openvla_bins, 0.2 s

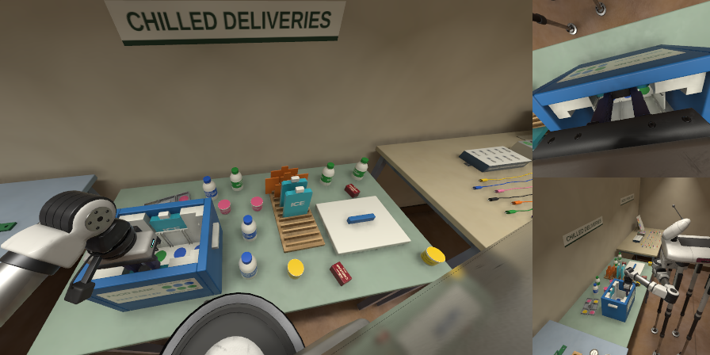R -290 217 432, -1 72 70, -99 11 -12, 30. Base. Camera 660, 0 -72 -70

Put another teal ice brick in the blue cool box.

127 131 131 128 128 128 48 128 128 128
